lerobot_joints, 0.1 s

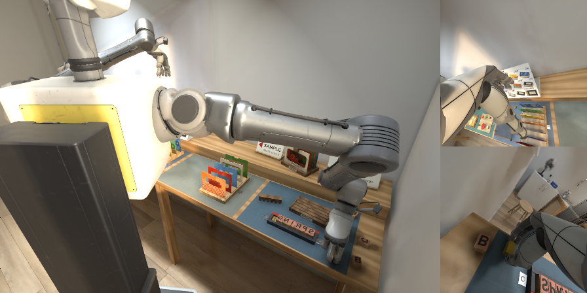R joints -32 84 -17 94 99 -78 -160, 100 -675 25, -1 1 -100, -84 54 1, 30, tips 15 26 134, 25 72 136, 7 72 135, -11 44 71. L joints 85 40 -51 104 60 -102 72, 689 56 523, 0 0 -100, -100 0 0, 104, tips 9 10 133, 25 -112 135, 6 -113 135, -11 -113 131. Torso joints 840. Base. Camera -435 -365 701, 88 11 -45, 11 -99 -3
{"right_j1.pos": -32.3, "right_j2.pos": 83.5, "right_j3.pos": -16.6, "right_j4.pos": 93.9, "right_j5.pos": 99.3, "right_j6.pos": -77.5, "right_j7.pos": -160.0, "right_grip.pos": 29, "right_thumb_x.pos": 14.6, "right_thumb_y.pos": 26.3, "right_thumb_z.pos": 134.3, "right_index_x.pos": 25.5, "right_index_y.pos": 72.1, "right_index_z.pos": 135.6, "right_middle_x.pos": 7.0, "right_middle_y.pos": 72.1, "right_middle_z.pos": 135.5, "right_ring_x.pos": -10.8, "right_ring_y.pos": 43.7, "right_ring_z.pos": 71.0, "left_j1.pos": 85.0, "left_j2.pos": 39.7, "left_j3.pos": -50.6, "left_j4.pos": 103.6, "left_j5.pos": 59.8, "left_j6.pos": -101.7, "left_j7.pos": 71.6, "left_grip.pos": 100, "left_thumb_x.pos": 8.8, "left_thumb_y.pos": 9.9, "left_thumb_z.pos": 133.1, "left_index_x.pos": 24.9, "left_index_y.pos": -112.5, "left_index_z.pos": 134.8, "left_middle_x.pos": 6.5, "left_middle_y.pos": -112.5, "left_middle_z.pos": 135.3, "left_ring_x.pos": -11.4, "left_ring_y.pos": -113.3, "left_ring_z.pos": 131.3, "t1.pos": 840.2, "forward.pos": 0.0, "left.pos": 0.0, "turn_left.pos": 0.0}

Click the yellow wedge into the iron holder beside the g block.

{"right_j1.pos": -32.4, "right_j2.pos": 83.6, "right_j3.pos": -16.6, "right_j4.pos": 94.0, "right_j5.pos": 99.3, "right_j6.pos": -77.5, "right_j7.pos": -160.0, "right_grip.pos": 14, "right_thumb_x.pos": 15.0, "right_thumb_y.pos": 30.7, "right_thumb_z.pos": 133.3, "right_index_x.pos": 25.4, "right_index_y.pos": 69.4, "right_index_z.pos": 135.4, "right_middle_x.pos": 6.9, "right_middle_y.pos": 69.2, "right_middle_z.pos": 135.2, "right_ring_x.pos": -10.7, "right_ring_y.pos": 43.7, "right_ring_z.pos": 71.1, "left_j1.pos": 85.0, "left_j2.pos": 39.7, "left_j3.pos": -50.6, "left_j4.pos": 103.6, "left_j5.pos": 59.8, "left_j6.pos": -101.7, "left_j7.pos": 71.6, "left_grip.pos": 100, "left_thumb_x.pos": 8.8, "left_thumb_y.pos": 9.9, "left_thumb_z.pos": 133.1, "left_index_x.pos": 24.9, "left_index_y.pos": -112.5, "left_index_z.pos": 134.8, "left_middle_x.pos": 6.5, "left_middle_y.pos": -112.5, "left_middle_z.pos": 135.3, "left_ring_x.pos": -11.4, "left_ring_y.pos": -113.3, "left_ring_z.pos": 131.3, "t1.pos": 840.3, "forward.pos": 0.0, "left.pos": 0.0, "turn_left.pos": 0.0}
